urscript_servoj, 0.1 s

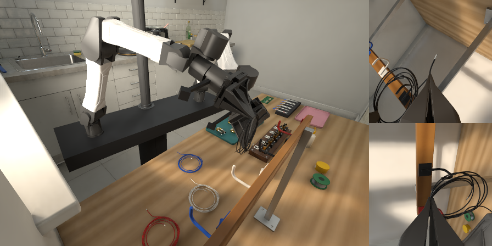R joints 32 22 82 7 107 -79, 599 -74 1119, 91 23 -34, -35 0 -94, 1. L joints 28 30 94 -18 86 44, 578 -26 1001, 81 -52 -28, 22 70 -68, 0. Camera 779 -412 1308, -65 55 -52, 63 78 4
servoj([0.5504, 0.3797, 1.4280, 0.1242, 1.8589, -1.3845]) # right
rq_move(251) # right
servoj([0.4900, 0.5240, 1.6463, -0.3120, 1.4930, 0.7593]) # left
rq_move(255) # left

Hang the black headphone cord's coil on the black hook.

servoj([0.5357, 0.4557, 1.3307, 0.1251, 1.8449, -1.3905]) # right
rq_move(255) # right
servoj([0.4667, 0.5798, 1.5653, -0.2893, 1.4710, 0.7592]) # left
